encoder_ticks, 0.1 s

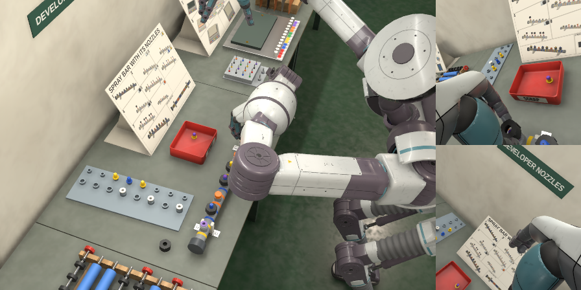R joints 147 47 -62 105 82 -108 54, 682 -194 501, 0 0 -100, 100 0 0, 119, tips 21 -14 152, 30 130 154, 6 130 155. L joints 137 17 -96 123 69 -107 130, 595 -84 120, 1 0 -100, -89 -46 0, 15, tips 21 -32 153, 23 -81 155, 9 -55 79. Torso joints 270. Base. Camera 605 1161 1398, 4 -68 -73, -99 -10 4
3716,2578,1345,3243,2986,819,2667,119,21,-14,152,30,130,154,6,130,155,3603,2238,959,3447,2830,826,3532,15,21,-32,153,23,-81,155,9,-55,79,270,0,0,2048

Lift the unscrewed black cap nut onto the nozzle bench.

3715,2578,1345,3243,2985,820,2666,119,21,-14,152,30,130,154,6,130,155,3639,2232,956,3438,2853,851,3509,0,23,-45,150,25,-68,152,9,-55,79,270,0,0,2048
